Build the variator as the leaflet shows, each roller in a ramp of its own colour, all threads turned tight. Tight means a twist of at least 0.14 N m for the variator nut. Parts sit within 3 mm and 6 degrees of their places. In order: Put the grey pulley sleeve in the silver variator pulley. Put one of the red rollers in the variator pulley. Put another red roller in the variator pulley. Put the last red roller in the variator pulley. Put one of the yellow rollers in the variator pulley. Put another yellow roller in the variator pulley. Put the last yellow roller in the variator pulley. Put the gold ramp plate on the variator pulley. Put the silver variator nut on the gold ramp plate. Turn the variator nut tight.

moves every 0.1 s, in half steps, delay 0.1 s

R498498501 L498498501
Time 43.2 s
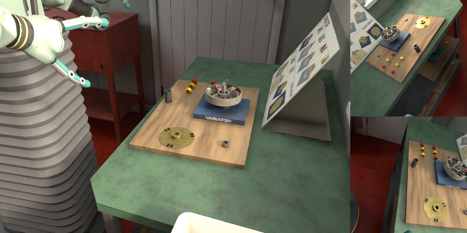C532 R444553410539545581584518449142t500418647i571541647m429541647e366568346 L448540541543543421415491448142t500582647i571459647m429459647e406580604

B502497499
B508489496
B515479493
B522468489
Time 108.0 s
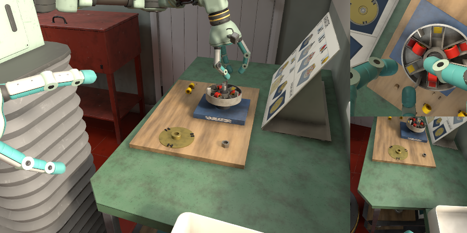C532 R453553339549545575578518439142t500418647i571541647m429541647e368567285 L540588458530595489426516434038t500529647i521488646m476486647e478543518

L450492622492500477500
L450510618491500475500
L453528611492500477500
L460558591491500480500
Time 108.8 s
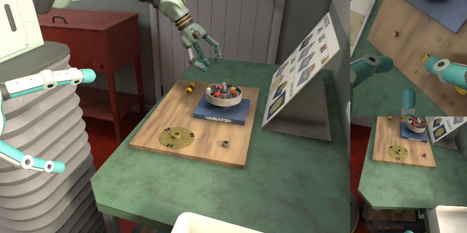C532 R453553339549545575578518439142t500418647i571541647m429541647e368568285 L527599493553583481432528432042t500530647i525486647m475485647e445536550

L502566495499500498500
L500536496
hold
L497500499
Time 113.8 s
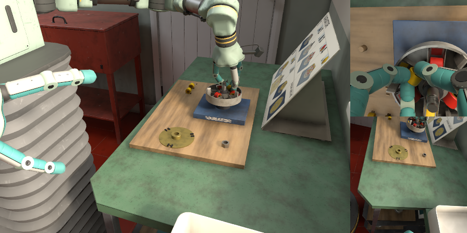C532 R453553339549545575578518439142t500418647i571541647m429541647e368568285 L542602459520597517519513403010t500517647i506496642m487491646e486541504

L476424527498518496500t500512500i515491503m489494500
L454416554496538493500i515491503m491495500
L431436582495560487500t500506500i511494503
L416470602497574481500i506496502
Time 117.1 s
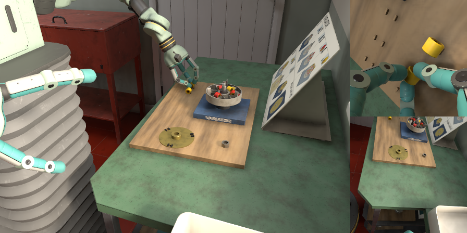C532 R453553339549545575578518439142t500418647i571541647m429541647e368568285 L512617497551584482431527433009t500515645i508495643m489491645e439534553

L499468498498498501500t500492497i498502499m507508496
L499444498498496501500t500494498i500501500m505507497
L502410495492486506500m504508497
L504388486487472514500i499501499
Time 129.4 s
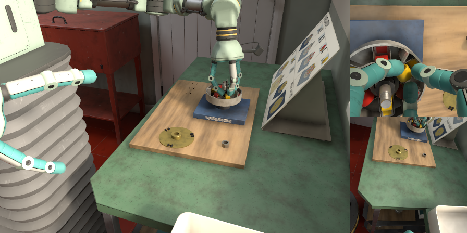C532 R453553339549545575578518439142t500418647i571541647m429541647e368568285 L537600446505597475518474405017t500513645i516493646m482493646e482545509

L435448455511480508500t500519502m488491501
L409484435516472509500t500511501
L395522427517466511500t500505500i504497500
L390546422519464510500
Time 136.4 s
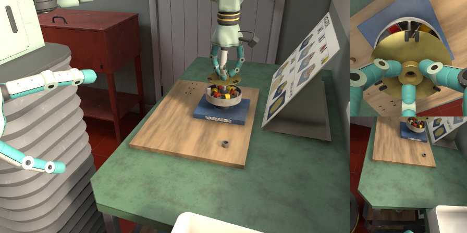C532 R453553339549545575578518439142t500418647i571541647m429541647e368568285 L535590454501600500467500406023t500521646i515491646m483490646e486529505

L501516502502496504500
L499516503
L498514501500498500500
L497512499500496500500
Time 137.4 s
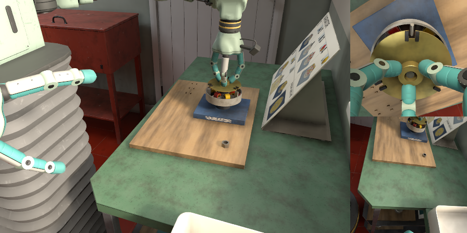C532 R453553339549545575578518439142t500418647i571541647m429541647e368568285 L535595454498600501471501404023t500521646i515492646m483490646e486532503

L497510504
L497512504
L498514501
L498512501
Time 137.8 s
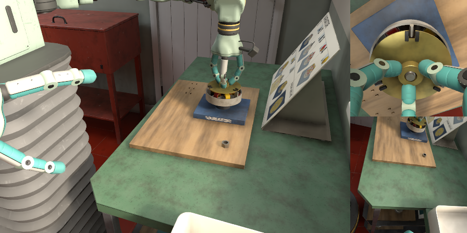C532 R453553339549545575578518439142t500418647i571541647m429541647e368568285 L535597454500600501469501405023t500521646i515492646m483490646e486533504

L497508499
hold
hold
hold
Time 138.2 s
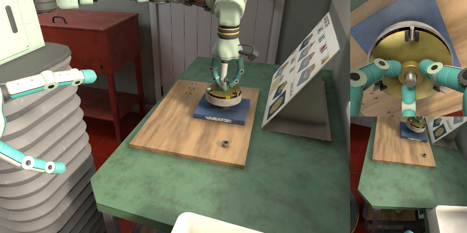C532 R453553339549545575578518439142t500418647i571541647m429541647e368568285 L535599454500600501469501405023t500521646i515492646m483490646e486534504

Lt500489495i487508493m513510493
L498496501t500500499i499500500m501500500
L498494501t500501500i501499500m499499500
L498490501t500502500i502499500m498499500
L497470499499498498500t500503500i503498499m497498499
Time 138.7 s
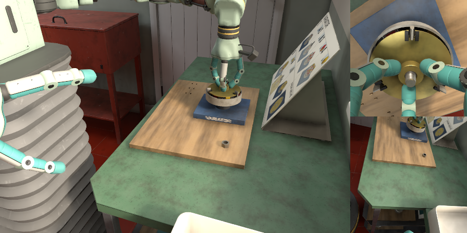C532 R453553339549545575578518439142t500418647i571541647m429541647e368568285 L535599454500600501469501405027t500524646i517491647m481489647e486534504

L497450495499490498500t500508500i509494499m492496499
L494444476500460500500i509494500m492496500
L492454455498428501500t500504500m494497500
L491474437498404501500
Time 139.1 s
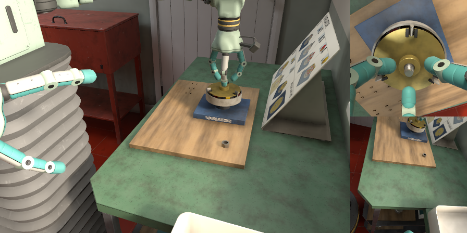C532 R453553339549545575578518439142t500418647i571541647m429541647e368568285 L535593453501600500477500403041t500530646i524486646m475486646e486531504

L490492430500394500500
L489506429501390502500
L490512430500388500500e516538437
L490518430498388501500e513544436
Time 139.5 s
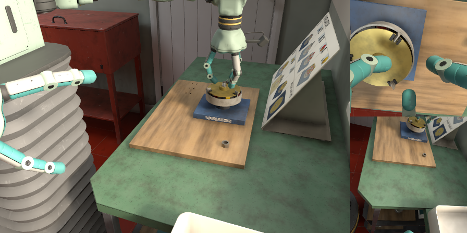C532 R453553339549545575578518439142t500418647i571541647m429541647e368568285 L534590440500600500539500408046t500531646i527484646m473485646e489532495

L490524430498388501500
L490530430498388501500
L490536430500388500500
L489540429500388500500
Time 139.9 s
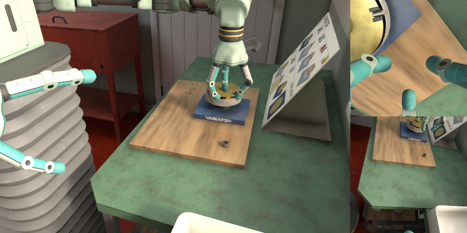C532 R453553339549545575578518439142t500418647i571541647m429541647e368568285 L533595427500600500589500455046t500531646i527484646m473485646e491540485

L487546430500388500500
L488550431500388500500e500530428
L490550435500396500500e497524431
L494548451500420500500e495522444
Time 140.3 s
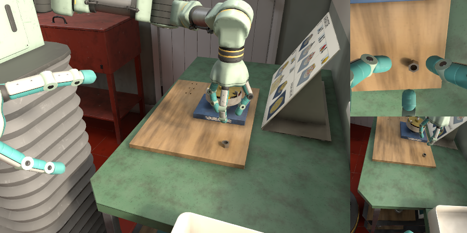C532 R453553339549545575578518439142t500418647i571541647m429541647e368568285 L531603414500600500597500523046t500531646i527484646m473485646e491548473

L495546469500448500500e493524458
L496532488500474500500e494514480
hold
hold
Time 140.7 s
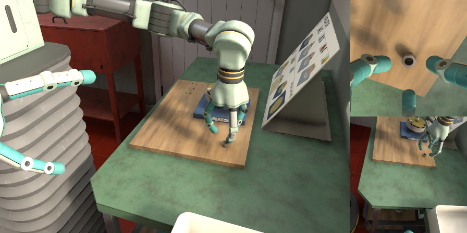C532 R453553339549545575578518439142t500418647i571541647m429541647e368568285 L530611407500600501582500557046t500531646i527484646m473485646e490551465

hold
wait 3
L499498503
L500498504
hold
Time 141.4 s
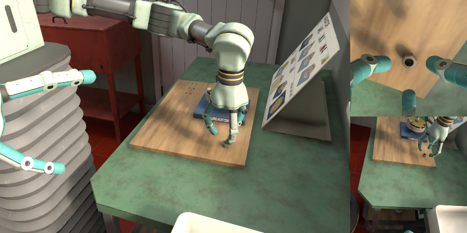C532 R453553339549545575578518439142t500418647i571541647m429541647e368568285 L530612407500600500581500559046t500531646i527484646m473485646e490551465

hold
hold
L499512503497492499500t500496500i496502500m504502500
L497528504497484499500
L498538505500484500500i496503500
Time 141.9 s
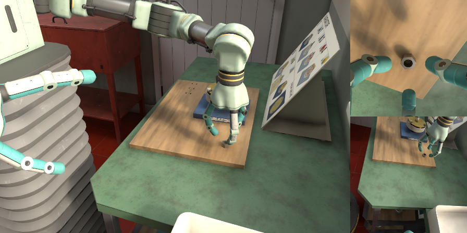C532 R453553339549545575578518439142t500418647i571541647m429541647e368568285 L530613407500600500579500561043t500529646i525485646m474485646e490551465

L498536505500490500500t500496500i496503500m504502500
L499522503i496503500
L496510502t500496500i496502500m504502500
Lt500496500i496502500m504502500
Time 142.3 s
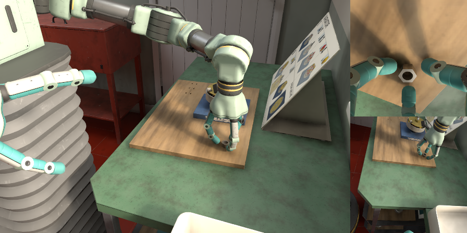C532 R453553339549545575578518439142t500418647i571541647m429541647e368568285 L531619408500600500576500565034t500525646i521488646m478487646e489556465

Li496502500
Lt500496500i496502500m504502500
Lt500496500i496502500m504502500
Li496502500
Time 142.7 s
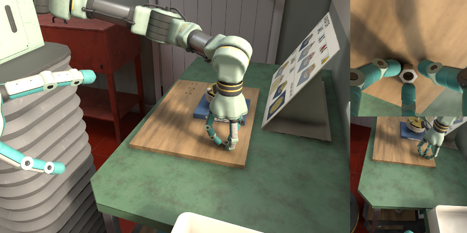C532 R453553339549545575578518439142t500418647i571541647m429541647e368568285 L530620407500600500576500565024t500520646i516491647m482490646e489556465

Lt500496500i496503500m504502500
Lt500496500i496503500m504502500
Li498501500m504502500
L499494503t500497499i494503497m505503498
L499488503t500489494i484509490m515509491
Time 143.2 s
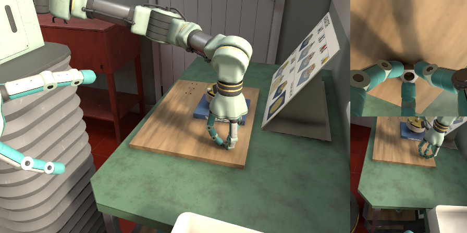C532 R453553339549545575578518439142t500418647i571541647m429541647e368568285 L530619407500600500576500565016t500516647i513492647m486491647e489556465

L499468503500498500500t500482489i475514482m523514483
L499444507500494500500t500481489i474515481m525514482
L499422528500468500500
L502412551500438500500i475514482
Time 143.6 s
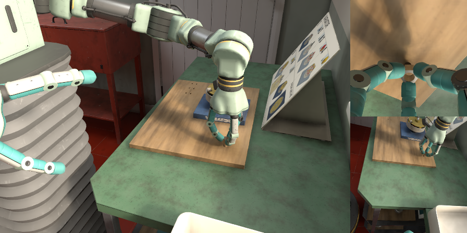C532 R453553339549545575578518439142t500418647i571541647m429541647e368568285 L531615408500600500575500566013t500515645i512493646m487493646e490553466

L505416572500410500500e509456559
L508424582499396503500e503464564
L506434588499390503500
L506442588499390503500e497472563
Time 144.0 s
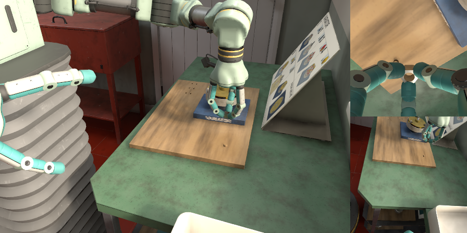C532 R453553339549545575578518439142t500418647i571541647m429541647e368568285 L532600418501600500536500593013t500515645i512493646m487492646e491546477

L505452586501390502500
L507460585501390502500
L507470585501388502500e487488557
L508476587500388500500
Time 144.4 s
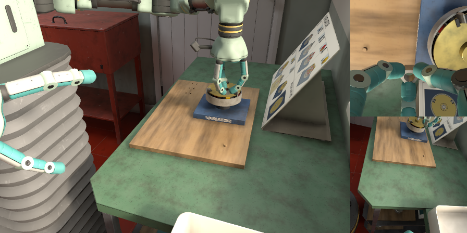C532 R453553339549545575578518439142t500418647i571541647m429541647e368568285 L533591434500600500468500595013t500515645i512493646m487493646e490542489

L507482585500390500500
L505488581501396502500
L503504562501420502500
L502518542500446500500
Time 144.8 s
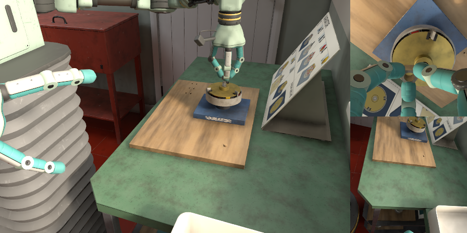C532 R453553339549545575578518439142t500418647i571541647m429541647e368568285 L535588449500600500415500553013t500515645i512493646m487492646e487542499

L500520521500474500500
hold
hold
hold
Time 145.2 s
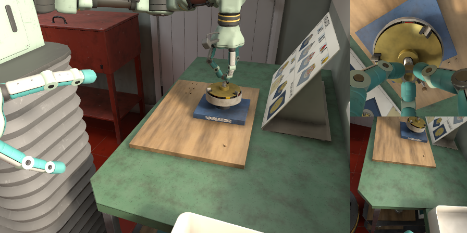C532 R453553339549545575578518439142t500418647i571541647m429541647e368568285 L535591454500600500405500531013t500515645i512493646m487492646e486544503

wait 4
L497498499500498500500
hold
hold
L496496502
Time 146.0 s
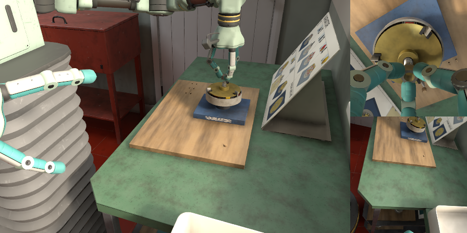C532 R453553339549545575578518439142t500418647i571541647m429541647e368568285 L535591454500600500405500530013t500515645i512493646m487492646e486544502

hold
L498500501t500484491i478513484m522512485
L497508499t500485492i479513486m521511486
L497514499t500486492i480512487m520511487
L497514499t500486493m519511488
L498512501i481511488m518510488
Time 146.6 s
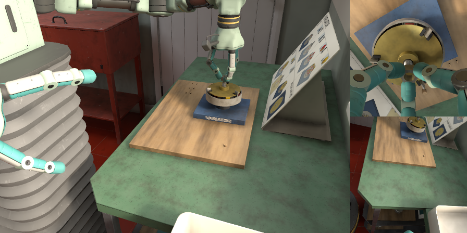C532 R453553339549545575578518439142t500418647i571541647m429541647e368568285 L535592454500600500405500530013t500515645i512494646m487492646e485545502

L498512501t500487493m518510489
L498510501499514498500i482510488
L498506501499538498500
L496500502499572498500
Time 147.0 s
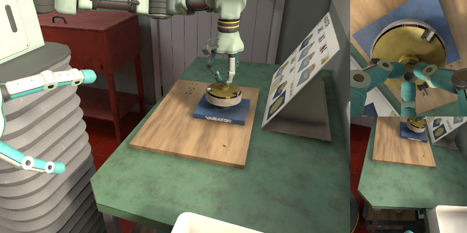C532 R453553339549545575578518439142t500418647i571541647m429541647e368568285 L535595454500600500405500530013t500515645i512494646m487492646e485547502

L496498502500604500500
L496498502500626500500
L496498502500634500500
L496498502499638498500
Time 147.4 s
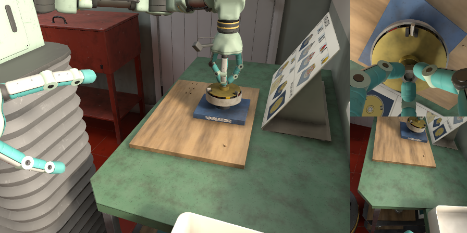C532 R453553339549545575578518439142t500418647i571541647m429541647e368568285 L535595453500600500430500571013t500515645i512493646m487493646e485544503

L496498502499638498500i483510489m517509489
L497498504499638498500
L497498504500638500500
L498498501502638499500
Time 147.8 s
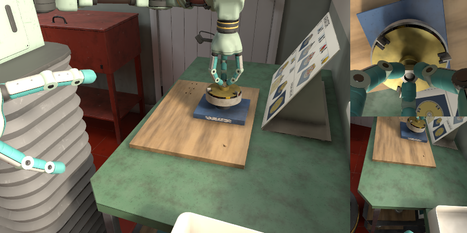C532 R453553339549545575578518439142t500418647i571541647m429541647e368568285 L535595454500600500518500598013t500515645i512493646m487493646e485539505

L498498501501638497500
L498498501499638498500
L498498501500638500500
L498498501500638500500
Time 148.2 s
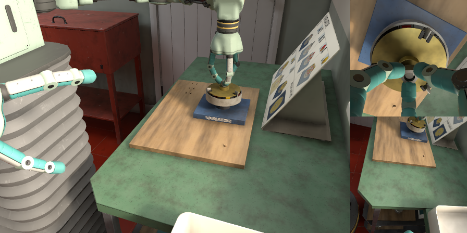C532 R453553339549545575578518439142t500418647i571541647m429541647e368568285 L535596454500600500586500550013t500515645i512493646m487493645e486535505

L498496501499640498500
L498496501499640498500
L498496501499638498500
L497496499500638500500
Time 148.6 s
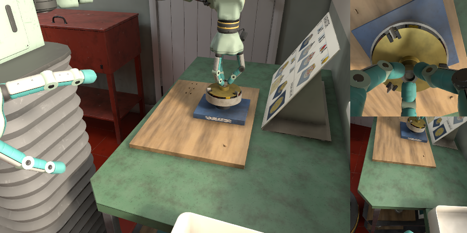C532 R453553339549545575578518439142t500418647i571541647m429541647e368568285 L535596454500600500594500466013t500515645i512493646m487493645e486531505

L497498499500638500500
L497496499499638498500
L497496499499638498500
L496496500499640498500
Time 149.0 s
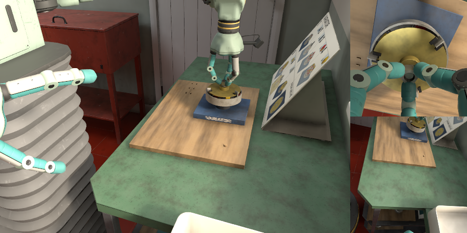C532 R453553339549545575578518439142t500418647i571541647m429541647e368568285 L535596454500600500536500407013t500515645i512493646m487492645e486528504

L496496500500640500500
L496496500500640500500
L496496500500638500500
L496496500499626498500
